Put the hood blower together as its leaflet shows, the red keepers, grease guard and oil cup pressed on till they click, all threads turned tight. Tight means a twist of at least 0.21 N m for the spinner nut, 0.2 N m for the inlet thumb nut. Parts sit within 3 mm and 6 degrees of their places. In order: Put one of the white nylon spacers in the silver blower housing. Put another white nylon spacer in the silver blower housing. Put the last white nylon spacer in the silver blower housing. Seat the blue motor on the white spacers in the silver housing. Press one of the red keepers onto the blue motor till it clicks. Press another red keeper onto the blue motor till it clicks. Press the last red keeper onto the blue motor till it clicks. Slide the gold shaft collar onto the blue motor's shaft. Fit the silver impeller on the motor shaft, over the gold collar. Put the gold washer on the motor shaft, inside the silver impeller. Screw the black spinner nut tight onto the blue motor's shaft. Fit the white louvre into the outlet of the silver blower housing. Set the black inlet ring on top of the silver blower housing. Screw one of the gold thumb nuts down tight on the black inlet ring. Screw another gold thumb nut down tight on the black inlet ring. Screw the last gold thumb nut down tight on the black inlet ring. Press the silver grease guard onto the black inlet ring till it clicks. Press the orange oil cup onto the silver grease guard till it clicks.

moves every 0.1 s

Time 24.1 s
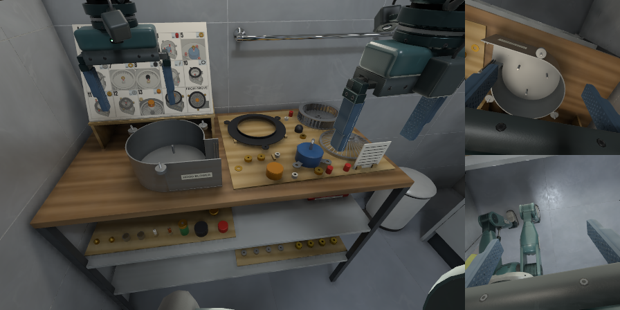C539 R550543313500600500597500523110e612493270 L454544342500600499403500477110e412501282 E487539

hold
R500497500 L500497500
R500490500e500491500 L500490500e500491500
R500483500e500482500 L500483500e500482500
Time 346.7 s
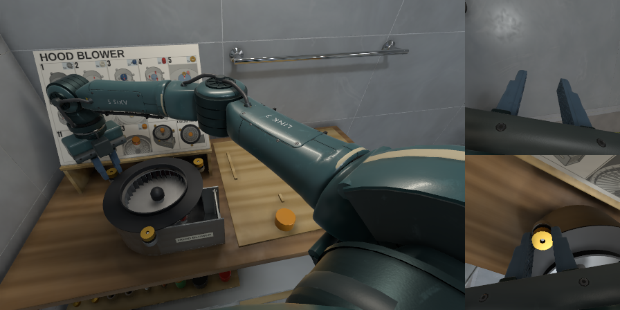C540 R420595347500600500566500575024e493539332 L457730135535590474504471404041e434606164 E460540

R500500500500551499500
R500500500499553499500
R500500500499553499500
R500500500500553499500
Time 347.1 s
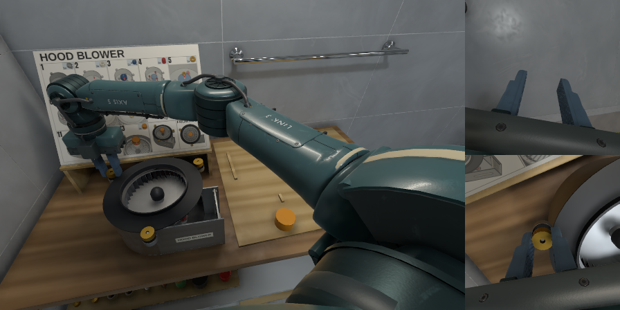C540 R420595347500600500600500497023e493539332 L457730135535590474504471404041e434607164 E460540

R500500500500553499500
R499500500500553499500
R499500500499553499500
R499500500499553499500
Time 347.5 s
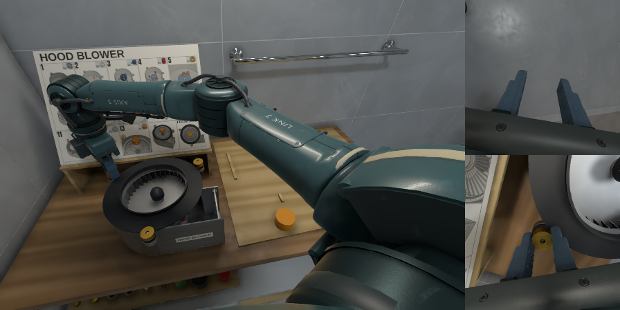C540 R420595347500600500574500433023e493539332 L457730135535590474504471404041e434606164 E460540

R499500500499553499500
R499500500499553499500
R499500500499553499500
R499500500499553499500
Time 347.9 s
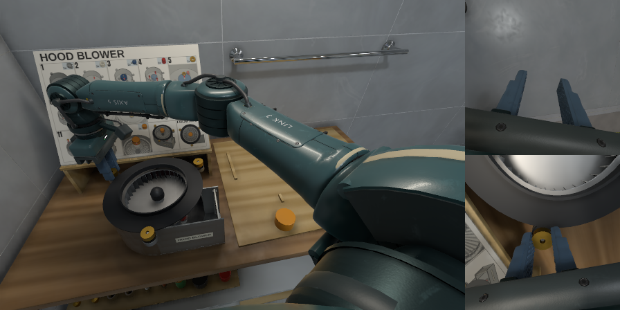C540 R420595347500600500504500400023e493539332 L457730135535590474504471404041e434606164 E460540

R499500500499553499500
R499500500499554499500
R499500500499554500500
R499500501499553500500
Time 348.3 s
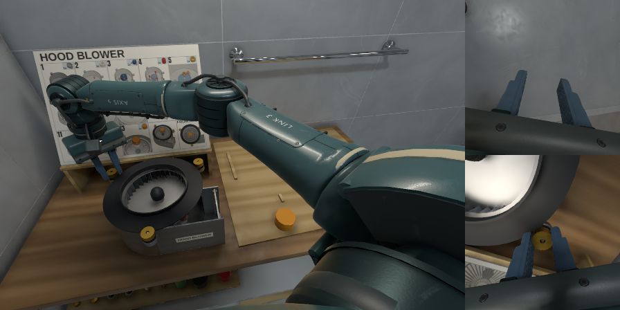C540 R420595347500600500424500435023e494539332 L457730135535590474504471404041e434606164 E460540

R499500501499553499500
R499500501499553499500
R499500501500553500500
R499500501500553499500
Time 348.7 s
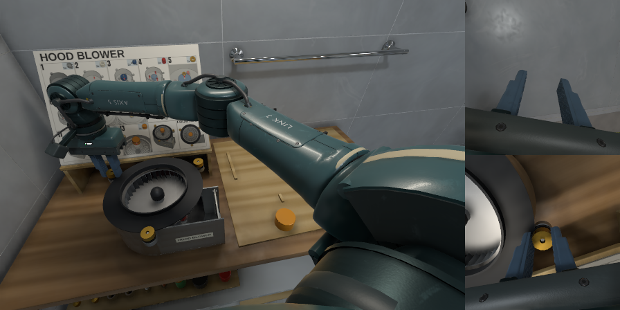C540 R420595347500600500400500509023e494539332 L457730135535590474504471404041e434606164 E460540

R499500501500554499500
R499500501500553499500
R500500501500553499500
R500500501499553499500
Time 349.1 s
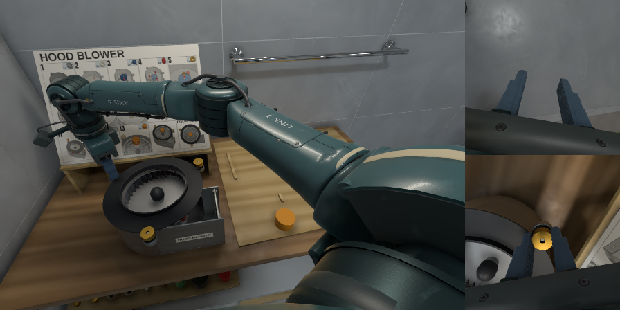C540 R420595347499600500437499578023e494539332 L457730135535590474504471404041e434606164 E460540

R500501501499554499500
R500500501499550499500
R500500500499531499500
R500500500499511499500
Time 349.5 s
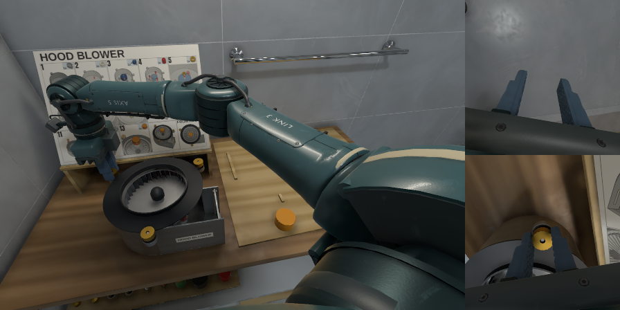C540 R420595347499600501489499599023e494539332 L457730135535590474504471404041e434606164 E460540

hold
hold
R500500500499494500512
R500500500499486500500
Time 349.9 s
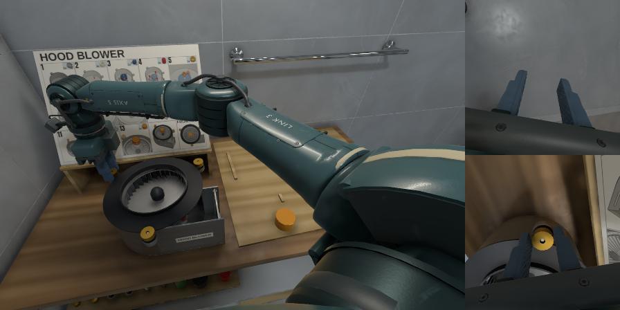C540 R420595347499600501487499599029e494539332 L457730135535590474504471404041e434606164 E460540

R500501500500470500500
R500501500500454500500
R500500500500447500500
R500500500500446501500
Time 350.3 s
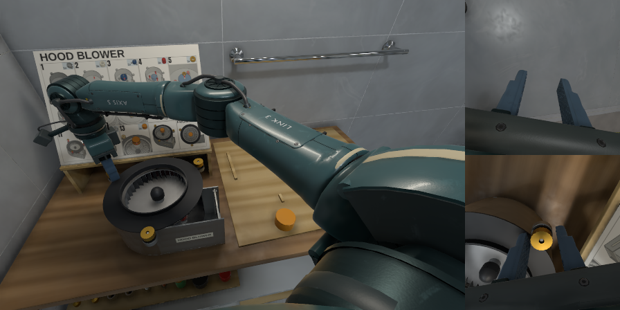C540 R420595347500600500426500567035e493539331 L457730135535590474504471404041e434606164 E460540

R500500500500446501500
R501500500501446501500
R500500499501446501500
R500500500500446501500
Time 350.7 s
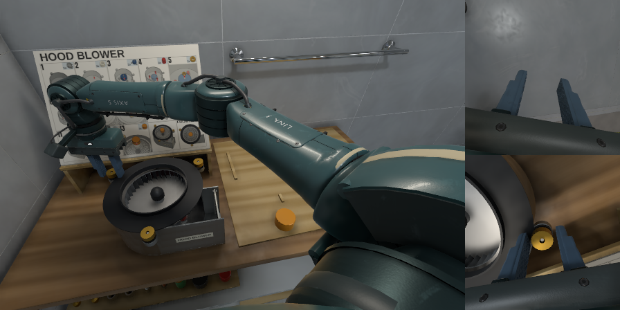C540 R420595347500600500400500492035e494539332 L457730135535590474504471404041e434607164 E460540

R500500500500446501500
R500500500501446501500
R500500500501446501500
R500500501500447500500
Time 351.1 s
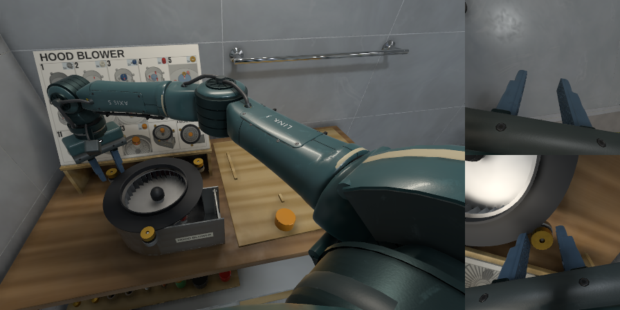C540 R420595347500600500438500422035e494539332 L457730135535590474504471404041e434606164 E460540

R500500500500446500500
R500500499500446501500
R500500500501446501500
R500500501501446501500
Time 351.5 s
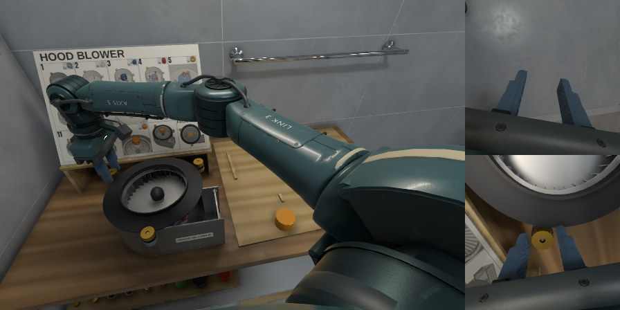C540 R420596347500600500514500401035e493539332 L457730135535590474504471404041e434606164 E460540

R500500500500446501500
R500500500500446501500
R500500500500446501500
R500500500500446500500
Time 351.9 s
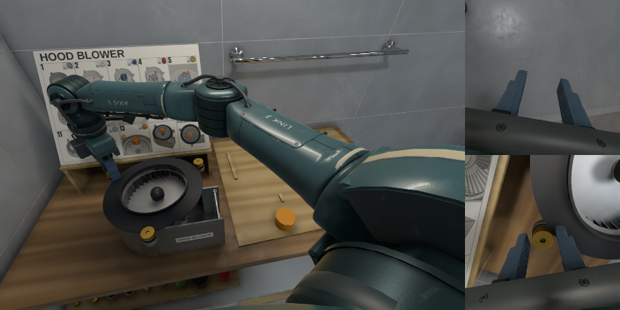C540 R420595347500600500582500443035e493539332 L457730135535590474504471404041e434606164 E460540

R500500500500446500500
R500500500501446501500
R500500500501446501500
R500500500500446501500
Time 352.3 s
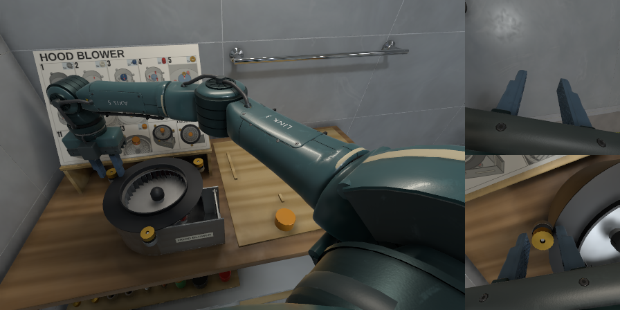C540 R420595347500600500598500520035e493539332 L457730135535590474504471404041e434606164 E460540

R500500500500446500500
R500500500500446500500
R500500500500446501500
R500500500500450501500
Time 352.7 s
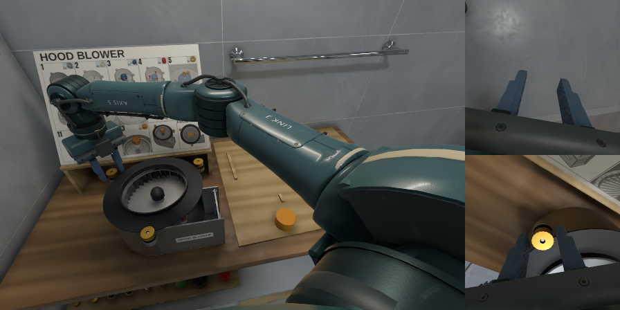C540 R420595347500600500553500585035e493539332 L457730135535590474504471404041e434606164 E460540

R500500500500468500500
hold
hold
hold
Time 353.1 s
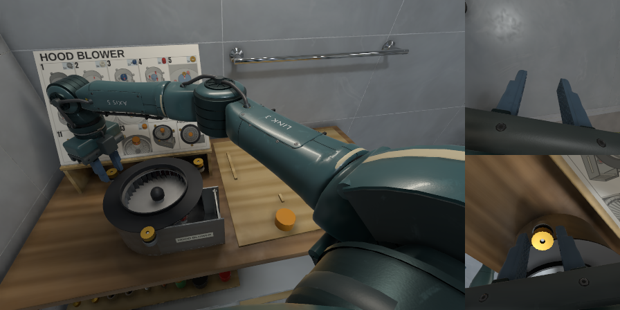C540 R420595347500600500536500593035e493539331 L457730135535590474504471404041e434606164 E460540

R500500500500511500479
R500500500500524500500
R500500500500537500500
R500500500500548500500
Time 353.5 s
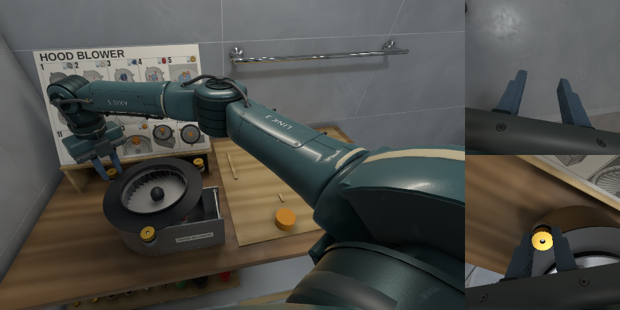C540 R420595347500600500572500570024e493539332 L457730135535590474504471404041e434606164 E460540

R500500500500552499500
R500500500500553499500
R500500500500553499500
R500500500500553499500
